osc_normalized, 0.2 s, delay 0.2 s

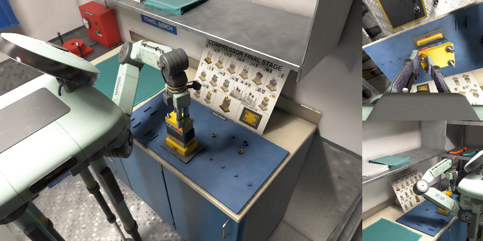R 422 -165 210, 0 1 -100, 32 95 1, 18. Base. Camera -50 -705 912, 47 54 -70, 69 -72 -9

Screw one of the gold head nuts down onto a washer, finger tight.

[0.001, -0.002, 0.000, -0.002, 0.003, -0.082, 0.85, 0.000, 0.000, 0.000]
